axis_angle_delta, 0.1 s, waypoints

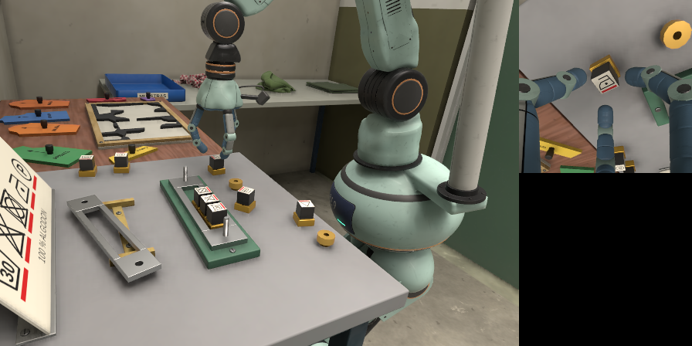R 372 39 59, -1 0 -100, 65 76 0, 44, tips 0 -30 146, 26 15 147, -26 15 147. Base. Camera 443 774 323, -20 -90 -39, -98 19 8

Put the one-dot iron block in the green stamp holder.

position: 0.0 0.0 -2.1; rotation: -0.09 0.27 0.96 0.5; thumb: 0.0 0.0 0.0; index: 0.0 0.0 0.0; middle: 0.0 0.0 0.0
base: 0.0 0.1 0.0
